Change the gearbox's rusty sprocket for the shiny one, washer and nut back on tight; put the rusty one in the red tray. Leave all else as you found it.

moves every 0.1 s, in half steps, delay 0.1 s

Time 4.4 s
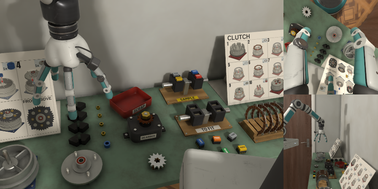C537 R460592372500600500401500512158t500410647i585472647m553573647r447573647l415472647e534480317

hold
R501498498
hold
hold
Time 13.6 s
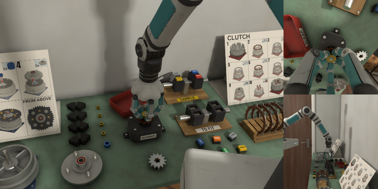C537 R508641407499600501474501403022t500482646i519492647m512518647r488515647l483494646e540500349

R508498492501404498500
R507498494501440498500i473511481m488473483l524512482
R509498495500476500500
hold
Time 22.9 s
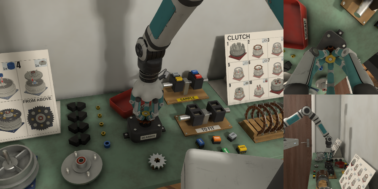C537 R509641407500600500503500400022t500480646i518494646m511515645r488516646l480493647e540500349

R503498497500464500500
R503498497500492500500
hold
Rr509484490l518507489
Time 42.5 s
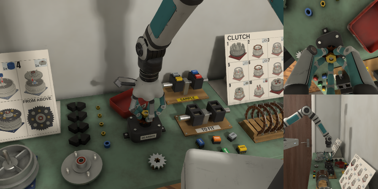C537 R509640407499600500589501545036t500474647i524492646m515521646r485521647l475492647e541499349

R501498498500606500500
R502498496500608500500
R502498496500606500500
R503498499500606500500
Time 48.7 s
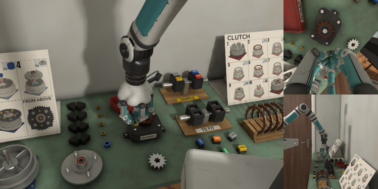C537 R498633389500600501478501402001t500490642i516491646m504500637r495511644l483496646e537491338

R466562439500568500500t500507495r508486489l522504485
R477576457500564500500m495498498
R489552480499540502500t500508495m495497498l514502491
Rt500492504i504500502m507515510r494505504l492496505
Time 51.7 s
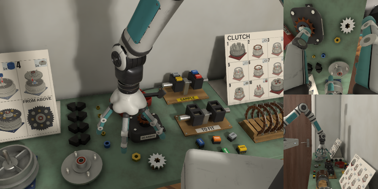C537 R494635384500600500435500424158t500410647i609465632m553572647r448572647l389464631e534491336

R505496502500512500500t500511500m495494500r504494500
R507496505500516500500t500511500m494492500r506492500
R508496508500518500500t500508500m494491500r506492500
R509498510500520500500t500506500m494491500r506492500
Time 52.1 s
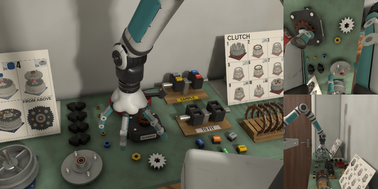C537 R495634385500600500430500429146t500421647i612463629m548566647r452566647l389464631e534491336

R510498511502522501500t500504500m494491500r506492500
R511498514502522501500t500504500m494491500r506492500
R512496516500524500500t500505500m494491500r506492500
R515496520500526500500t500507500m494491500r506492500
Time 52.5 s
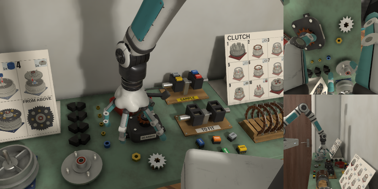C537 R497634388499600500419500441124t500428647i612463629m540556647r459557647l389464631e535491337

R516498522500528500500t500508500m494491500r506492500
R518498523500528500500t500508500m493491500r506491500
R520498524500528500500t500508500m493491500r507491500
R519498526500528500500t500508500m493491500r507491500
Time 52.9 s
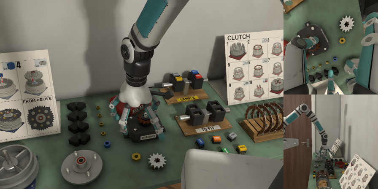C537 R500634393500600500409499459102t500437647i612463629m533545647r466547647l389464631e537492340

R519498526500528500500t500508500m493490496r507491499
R519500526500528500500t500508500m493490492r507490495
R519500526500528500500t500509500m493491489r507490491
R517502525501526498500t500510499m494492489r507491489
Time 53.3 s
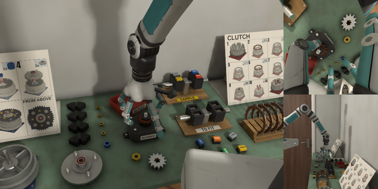C537 R504635399500600499402499479077t500447647i612463629m524533644r474536646l389464631e539494343

R516504522503526499500t500511494m497497494
R515504520502524501500t500511491m498497496r502497494
R514506517500522500500t500511488r502497496
R511510514500522500500t500509493r501499499
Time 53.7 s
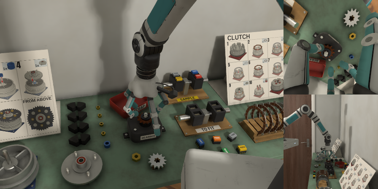C537 R507636404500600500400500498055t500460642i612463629m519526634r481527635l389464631e541496346

R507510510500520500500t500506500i498501502m497496498r503496498l500499500
R505510504500518500500t500498502i501500500m500499500r500499500l499499498
R504510500500514500500t500500497
R504514500502508501500t500501497i500499500m499499500r501499499l499500499
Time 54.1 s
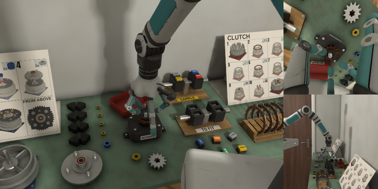C537 R508638407500600500401500513045t500468637i612464630m517524632r483524632l389464631e541498348

R503520499502504501500t500500498i500499500m501501500r500501500l498500499
R501522498t500501498i499500500
R501518498i500501500
R501514498
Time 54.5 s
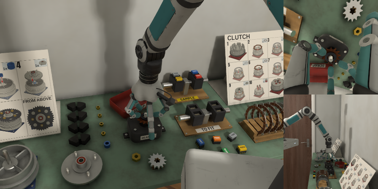C537 R509642407500600500402500517046t500468634i613463629m518524632r482525632l387463629e540501350

R503510497t500501500i501500499
R503506499
R501504498
hold
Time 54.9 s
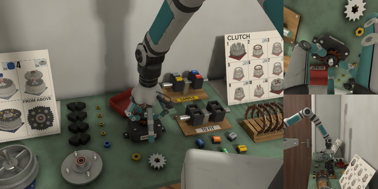C537 R509645407500600500402500517046t500469632i613464629m519525632r482525632l388464630e539503351

hold
Rt500499500m499500500r500499500
Rt500503500m497497500r502496500
Rt500506500m495494500r504494500
R503498497t500510500m494492500r506492500
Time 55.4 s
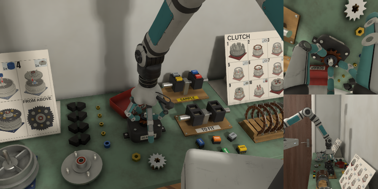C537 R508646407500600500402500517042t500470632i613464629m517524632r483523632l388464630e539503351

Rt500509500m493491500r507491500
Rt500510500m497496500r503496500
Rt500500498i499500501m500499498r500499498
Rt500502496i498501503m499498496r501498496l502500501
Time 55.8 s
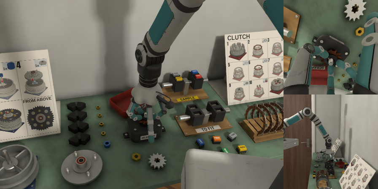C537 R509645407500600500401500517030t500477634i613464629m513519634r487519634l388464630e539503351

Ri496501504m498497496r502497496l504501503
Ri494502505m498498498r502498498l504501504
Rt500502499i494502505l502501502
Ri494502505
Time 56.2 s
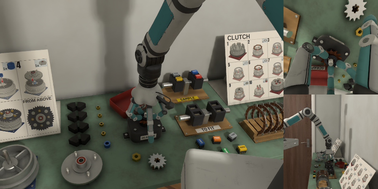C537 R509646407500600500401500517030t500476632i608465633m514519632r486519632l394465635e539503351

Ri494502505m499498499l501500501
hold
R501496498
R501490498
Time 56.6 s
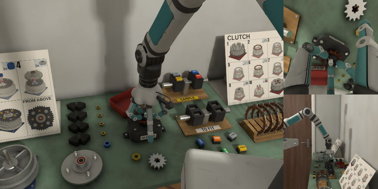C537 R509646407500600500402500517030t500476632i602467638m514519632r487519632l394465635e539503351

R501478498
R502468496t500503499m498497499r501498499l501501501
R493460486500492500500t500504498i499500500r501497499l502501502
R482458470500480500500i498501501m498497498r502497499l503501502
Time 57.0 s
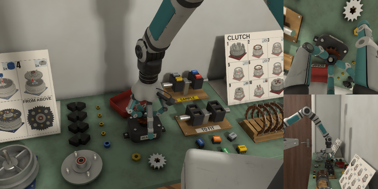C537 R508641407500600500401500517030t500477632i601467639m514519632r487518632l395466636e540500349

R465464450500472500500t500505497i496501502m497496497r502496498l503501503
R451478433500468500500i494502504l503501502
R444494423500462500500i493502504l504501503
R445510421500460500500i494502503l503501502
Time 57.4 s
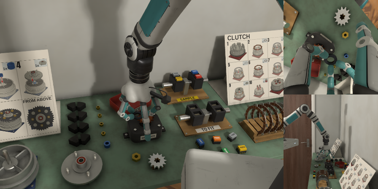C537 R500635395500600500400500495030t500477632i597469642m513519632r487518632l399467639e538494342

R452534431500458500500
R460558443499458502500i497501501r503496498
R472576459497460501500i497501501
R483582473500464500500
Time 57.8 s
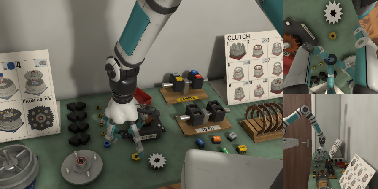C537 R490644382500600500406500465030t500477632i591471644m513519632r487518632l403468642e529496338

R493574486500468500500
R499560493499474502500
R502542496501484503500
R503530497502494501500
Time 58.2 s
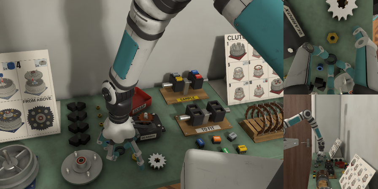C537 R488660379500600499416500445030t500477632i589471645m513519632r487518633l403468642e523507342

R501518498
R501512498
R501508498
R503508497
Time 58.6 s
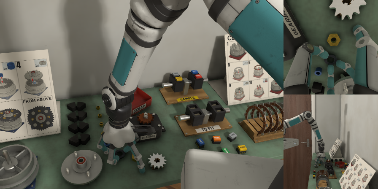C537 R488663380501600500417500444030t500477632i591470644m513519632r487518633l403468642e521511344

R503508497
hold
hold
Ri505498497m498495498r503496497l495498497
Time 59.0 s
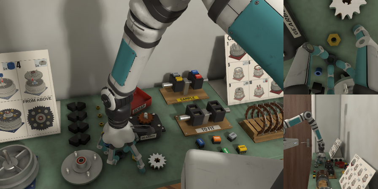C537 R488663380501600500417501444030t500477632i591470643m513519632r487518633l403468642e521511344

Rl498499499
Ri505498497l498500499
Ri505499497l498500499
Ri505499497m497496497l498500499
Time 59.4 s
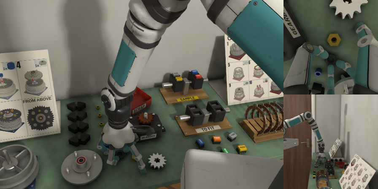C537 R487664380501600500417501444030t500477632i596469641m514518633r487518633l400467640e521512344

Ri505499497r502496497l498500499
Ri505499497l498500499
hold
Ri505498497l498499498
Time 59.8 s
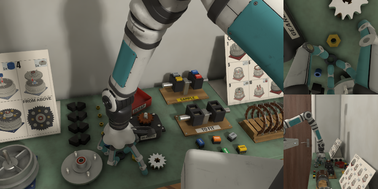C537 R488664379500600500417500444030t500477632i602467637m514518633r487518633l397467638e521512344

Ri505498496l498498498
Ri504498497l496497497
Ri502499498l496497497
Ri502499498l497498497
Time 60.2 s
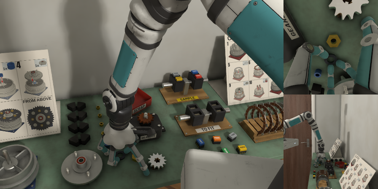C537 R488665379500600500417500444030t500477632i607465634m513518633r487518633l394465635e521512344

Rl499500499
Rt500503499i501500499m499498499r501498499
Rt500500501i499500501m500499500r500499500l501500501
Rt500499500m500501500r500501500l501500501
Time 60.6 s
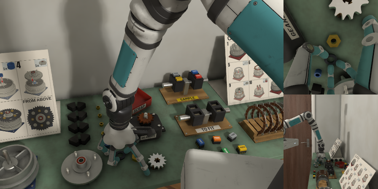C537 R488665379500600500417500444030t500477633i608465632m514518633r487518633l393464634e521512344

Rm501501500r499501500
Rt500498499m501502500r499502500
Rt500496500i502500499m503504500r497504500l498500498
Rt500493500i504499498m504506500r495506500l496500496
Rt500495500r496505500
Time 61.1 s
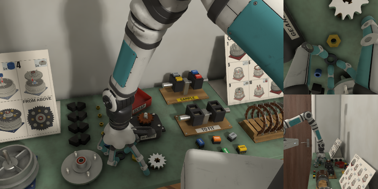C537 R488665379500600500417500444034t500474632i607465633m515520633r486520633l393464634e521512344

R501494498t500497500i503499497l493498494
R501490498l494498495
R502480496
R503470497i502500499
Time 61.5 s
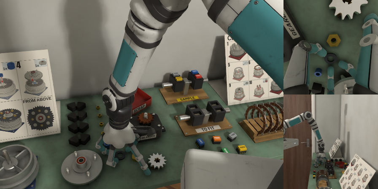C537 R488664380500600500417500444045t500469632i611464630m518525633r482525633l390464632e521511344

R503454499
R504434500l499500499
R507418505
R514406513
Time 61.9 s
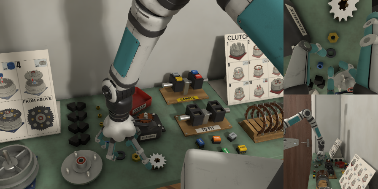C537 R488654380500600500417500444045t500469632i613464629m518525633r482525633l388463630e524504341

R519412521
R521430522
R516458518
R508482508
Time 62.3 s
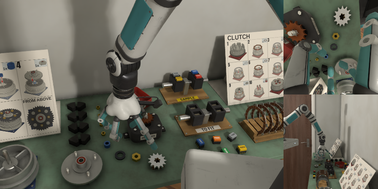C537 R491637384500600500417500444045t500469632i613464629m518525633r482525633l387463629e532493336

hold
hold
hold
hold
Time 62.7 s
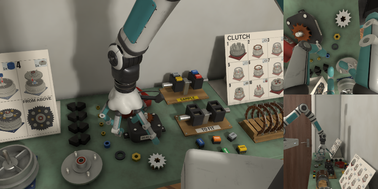C537 R492635385500600500417500444045t500469632i613464629m518525633r482525633l387463629e533492336

Rt500493506i496501503m504506506r496506506l504501503
Rt500478513i488504509m515520514r485521514l512504509
Rt500457515i479506514m525534515r475534515l521507514
Rt500452509i477507514m529540508r471540508l523507514
Rt500465502m522531501r478530501
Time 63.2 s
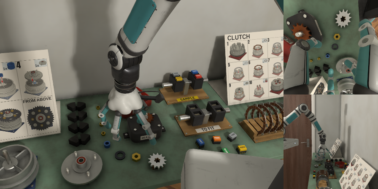C537 R492635385500600500417500444106t500439648i599468640m536549648r464549648l401468639e533492336

Rt500480498l509503505
Rt500492498m505506498
hold
hold
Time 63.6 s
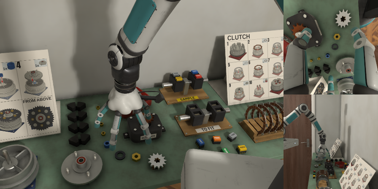C537 R492635385500600500417500444158t500411647i586472646m553572647r448572647l414472646e533492336

R504496502t500506500i497501500m499499500r501499500l503501500
R505496504500502500500t500510500i494502500m497496500r503496500l506502500
R508496508500504500500t500512500i492503500m495493500r505493500l508503500
R511496509500504500500t500509500i491503500m494492500r506492500l509503500
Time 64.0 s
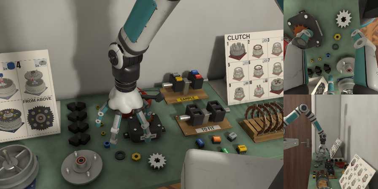C537 R492635386500600500417500445153t500418647i581473647m551570647r450569647l419473647e533492336

R513496510500504500500t500506500i490503500m494492500r506492500l510503500
R514498513500506500500t500505499i490503499m494492499r506492499l510503499
R517498516500506500500i490503499m494492499r506492499l510503499
R520498520500506500500t500504500i490503500m494492500r506492500l510504500
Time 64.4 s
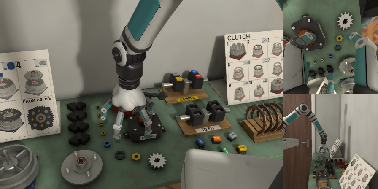C537 R495634389500600500415500448130t500427647i569477647m543559647r457559647l431477647e534492338

R520496524500506500500t500506500i490503500m494492500r506492500l510504500
R522498525502506501500t500507500i489504500m493491500r506491500l511504500
R524498526502506501500t500508500i488504500m493491500r507491500l512504500
R524498526500506500500t500508500i488504500m493491500r507491500l512503500
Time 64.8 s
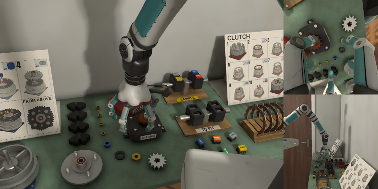C537 R499634394500600500412500452109t500434646i557481646m536549647r464549647l443482646e536493340

R523498528500506500500t500508500i489504500m493491500r507491500l512503500
R523500528500506500500t500508500i489504500m493490500r507490500l511503500
R524502526500506500500t500508500i495501500m497495500r503496500l505502500
R522504525t500510500i495501500m497496500r503496500l504502500
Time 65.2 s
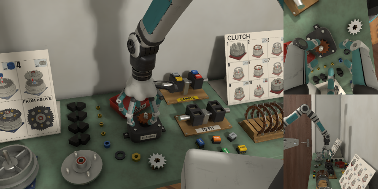C537 R504635401500600500410500456085t500443647i544486647m528539647r472539647l456485646e539495343

R521506522502504501500t500511500m498497500r502497500
R518508519500506500500t500501500l502501500
R513510515500506500500t500503499i492503498m495492498r506492498l508503498
R510512511t500502500i499500500m499499500r501499500l501500500
